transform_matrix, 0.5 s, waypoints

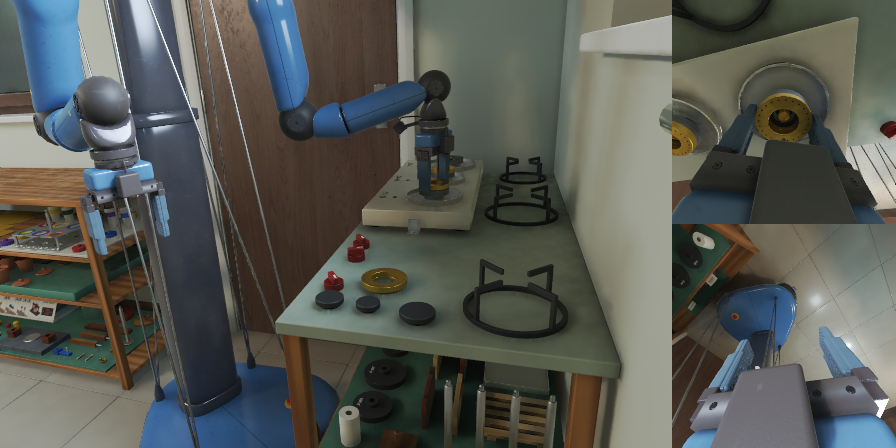R 215 -220 129, 0 0 -100, 0 -100 0, 94. L 335 460 91, 0 0 -100, 9 -100 0, 73. Base. Camera 1010 -464 384, -71 63 -32, 68 73 -7
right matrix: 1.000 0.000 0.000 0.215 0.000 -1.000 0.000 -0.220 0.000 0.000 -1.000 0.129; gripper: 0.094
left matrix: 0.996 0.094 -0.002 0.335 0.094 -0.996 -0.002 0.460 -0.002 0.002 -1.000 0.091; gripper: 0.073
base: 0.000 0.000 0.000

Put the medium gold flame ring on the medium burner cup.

left matrix: 0.996 0.093 -0.002 0.335 0.093 -0.996 -0.002 0.459 -0.002 0.001 -1.000 0.087; gripper: 0.088
